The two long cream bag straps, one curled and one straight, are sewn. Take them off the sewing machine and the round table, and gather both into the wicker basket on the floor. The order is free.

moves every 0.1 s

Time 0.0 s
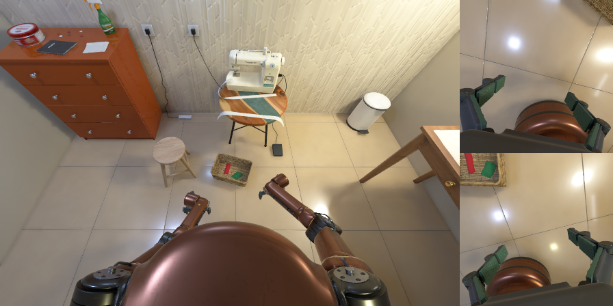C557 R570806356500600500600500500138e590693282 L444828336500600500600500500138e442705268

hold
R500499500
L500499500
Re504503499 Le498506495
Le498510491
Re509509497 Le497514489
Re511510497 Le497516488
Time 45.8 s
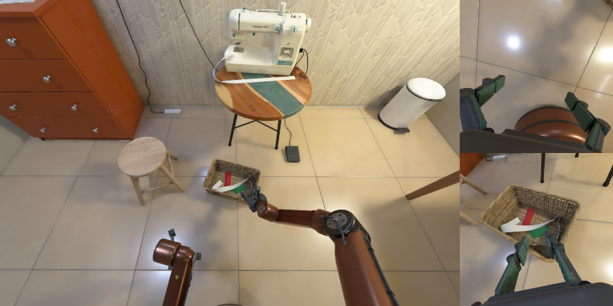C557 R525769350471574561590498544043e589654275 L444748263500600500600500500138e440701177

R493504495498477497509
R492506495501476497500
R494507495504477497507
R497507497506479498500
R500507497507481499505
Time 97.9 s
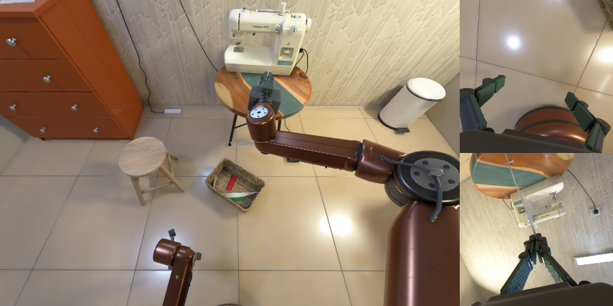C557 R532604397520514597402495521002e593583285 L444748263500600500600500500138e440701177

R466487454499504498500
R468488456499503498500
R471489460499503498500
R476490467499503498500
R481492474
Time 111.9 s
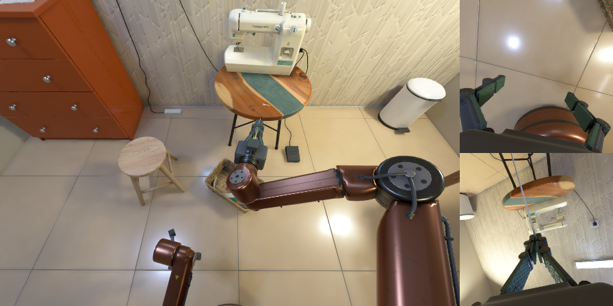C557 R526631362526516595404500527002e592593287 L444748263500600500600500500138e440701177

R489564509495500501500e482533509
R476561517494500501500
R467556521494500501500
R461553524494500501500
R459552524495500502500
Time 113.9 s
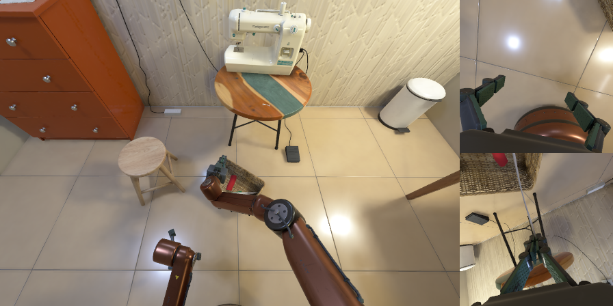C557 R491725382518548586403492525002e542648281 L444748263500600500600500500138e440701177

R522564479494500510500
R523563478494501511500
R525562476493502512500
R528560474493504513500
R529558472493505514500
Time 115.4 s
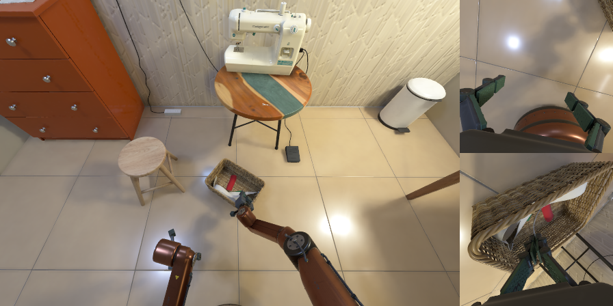C557 R520786355501570571423455545002e561676262 L444748263500600500600500500138e440701177

hold
hold
hold
hold
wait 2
R500499500500500500528
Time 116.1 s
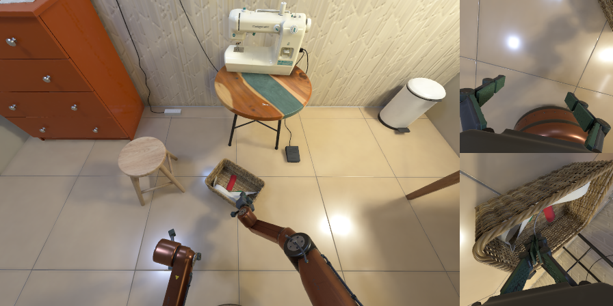C557 R521787354501571571424455546002e561677261 L444748263500600500600500500138e440701177

hold
hold
hold
hold
hold
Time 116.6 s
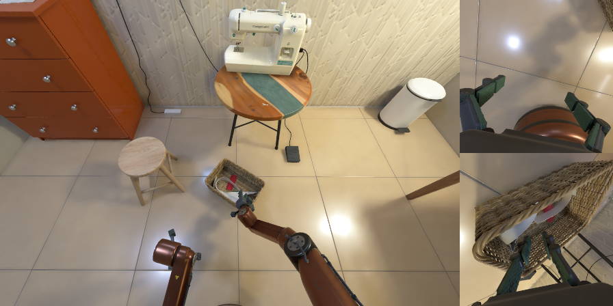C557 R521787354501571571424455546030e561677261 L444748263500600500600500500138e440701177

R500496497
R499491493
R499482485
R500472478e539478517
R501461470
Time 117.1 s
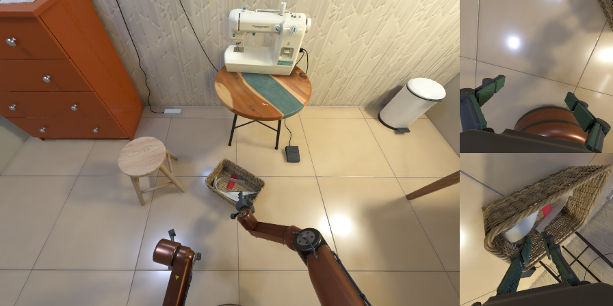C557 R520781349501570571424455546030e568673265 L444748263500600500600500500138e440701177

R503452463
R507447458500500500508
R512444456e553467509
R517443456500500500515
R522443457
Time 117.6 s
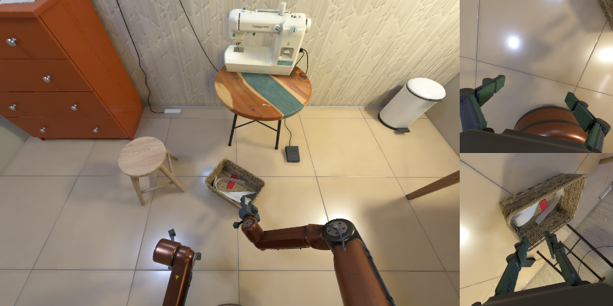C557 R524761333500571571424454546045e589661270 L444748263500600500600500500138e440701177

R525444458500500500511
R527445458e547469495
R526448461500501499509e541470494
R523454465e535473493
R519462471500501500504e528479493
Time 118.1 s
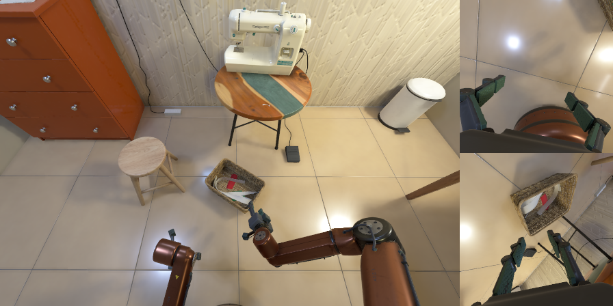C557 R534740318500571571424455546058e608649268 L444748263500600500600500500138e440701177

R515471477
R510480484
hold
R503495496500500499500
hold
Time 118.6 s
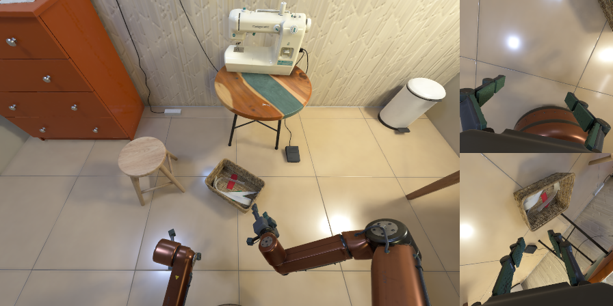C557 R537734312500571571424455546060e614644266 L444748263500600500600500500138e440701177

hold
hold
hold
hold
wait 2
R502506501500498499496
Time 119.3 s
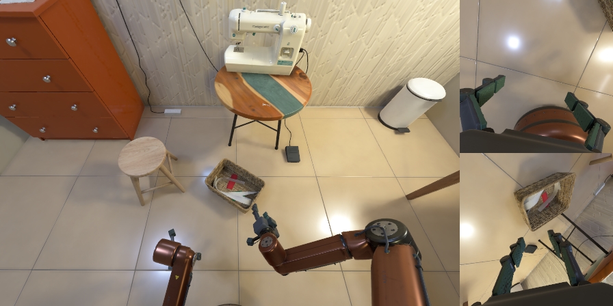C557 R537734312501571571424455546060e614644266 L444748263500600500600500500138e440701177

R504513503500495497487
R508524505500491494500
R510533507500487492480
R513543509500484490500e497505500
R516550510500481489480e494507500
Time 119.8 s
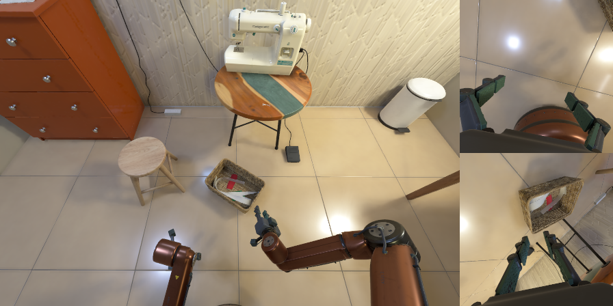C557 R540744314498571571415461536035e613646266 L444748263500600500600500500138e440701177

R518554512500479488500e492509501
R519556512500478487480e490512500
R519559512500478486500e487516500
R518560513500478486482e483520499
R515561517500480488500e479524498
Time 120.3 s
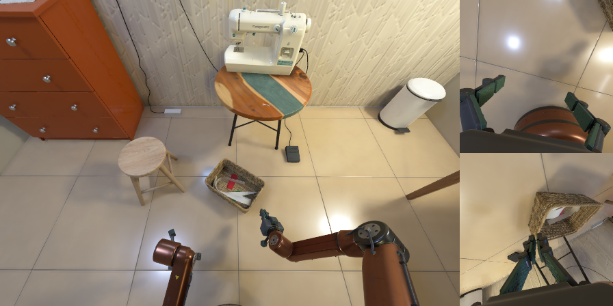C557 R547766320490571569403478509001e608651266 L444748263500600500600500500138e440701177

R511560520499483490500
R505558524499488493500
R500553528499492495500
R496547529
R494538529
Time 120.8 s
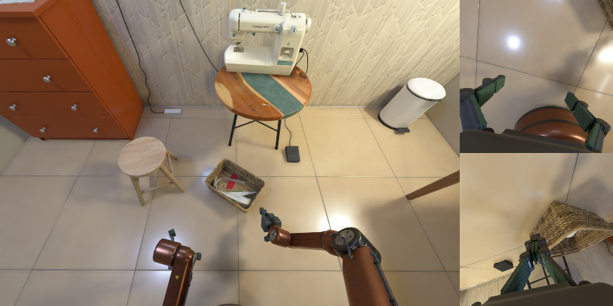C557 R549789329486573567401487493000e596665263 L444748263500600500600500500138e440701177

R493527527
R493516526
R494508525
R495503524
R497501523
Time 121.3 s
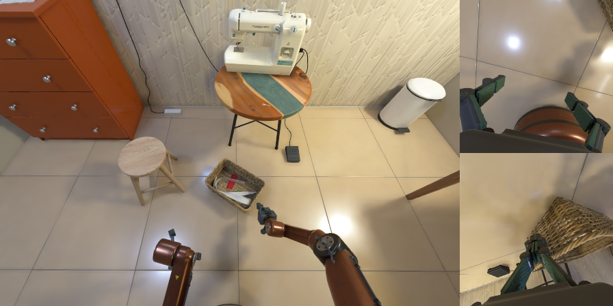C557 R546796340486573567401488492000e584673260 L444748263500600500600500500138e440701177

R499500523
R501500523
R500500522
R500500521500500500500
R501499520
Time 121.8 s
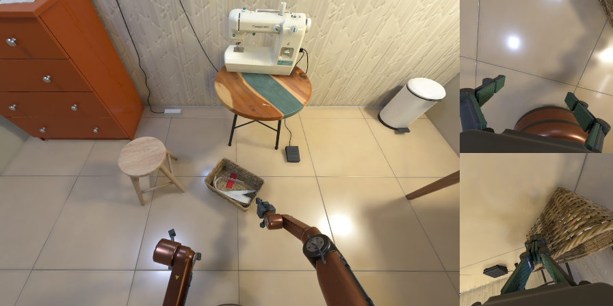C557 R545797348485573567401488492000e576676260 L444748263500600500600500500138e440701177

R503499515
hold
hold
hold
hold
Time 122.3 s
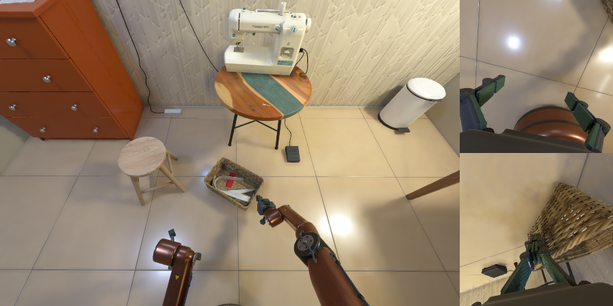C557 R546797352486573567401488492000e570676262 L444748263500600500600500500138e440701177

hold
hold
hold
hold
hold
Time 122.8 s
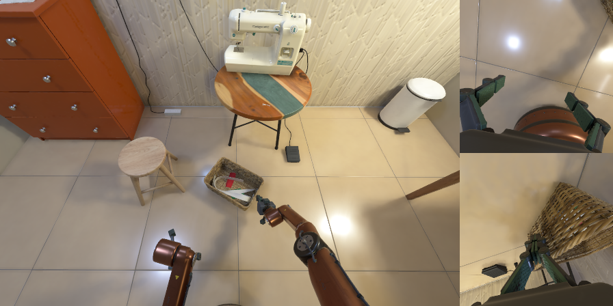C557 R546797352486573567401488492000e570676262 L444748263500600500600500500138e440701177

hold
hold
hold
hold
R500498495
R502495491
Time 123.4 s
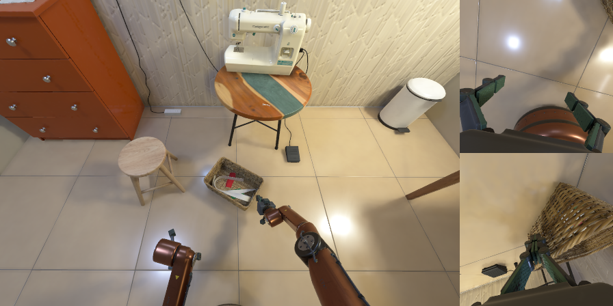C557 R546797351486573567401488492000e571676262 L444748263500600500600500500138e440701177

R505491485500500500510
R511484479501500499507
R513475472501500499520
R513464465e560458514
R512453461500500499534e558449517
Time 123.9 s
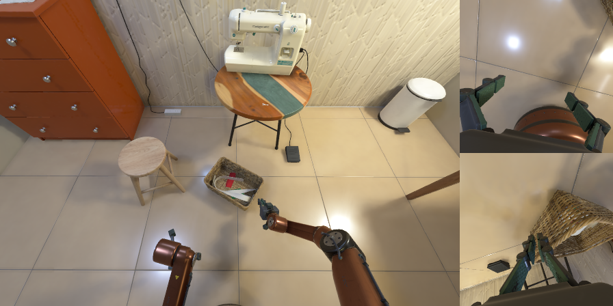C557 R549788342486573567401488492012e590669263 L444748263500600500600500500138e440701177

R510446459e554445515
R510442458500500500540e550446510
R509440458e545448506
R508439459500500500540
R507439460
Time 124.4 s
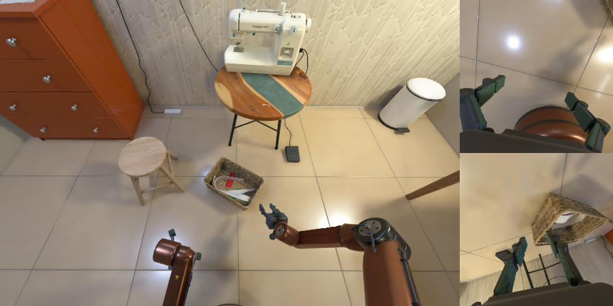C557 R553766326487573567401489492056e609648267 L444748263500600500600500500138e440701177

R506441461500500500534
R505446465
R504454470501500501521
R504464477e518475494
R503474483e512482496
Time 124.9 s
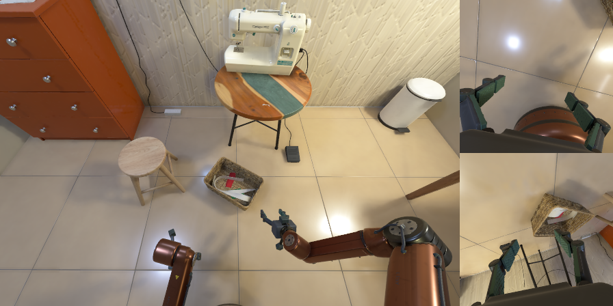C557 R555747314487573567401489492090e621634265 L444748263500600500600500500138e440701177

R502484490e507488498
R500492494500500500500e504495499
R500496498
hold
hold
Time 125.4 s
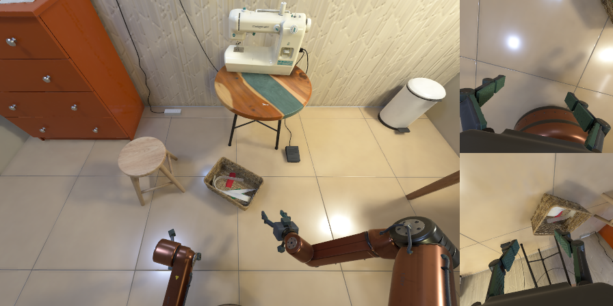C557 R555744312486573567401489492090e623631264 L444748263500600500600500500138e440701177

hold
hold
hold
hold
hold
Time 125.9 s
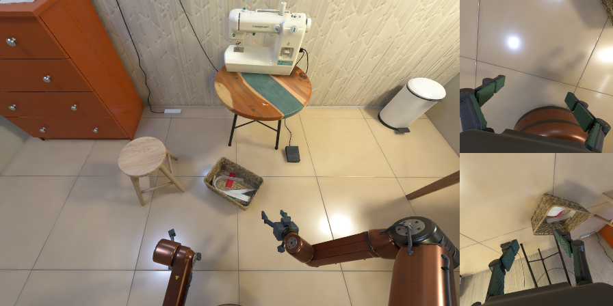C557 R555744312486573567401489492090e623631264 L444748263500600500600500500138e440701177

hold
hold
hold
hold
hold
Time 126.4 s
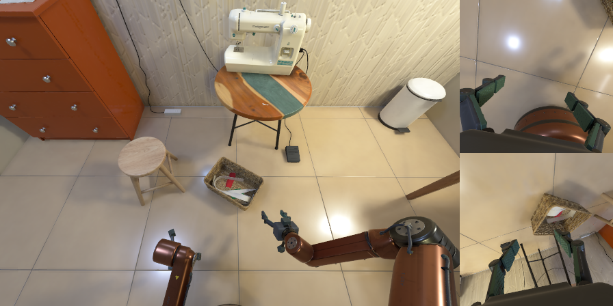C557 R555744312486573567401489492090e623631264 L444748263500600500600500500138e440701177

done
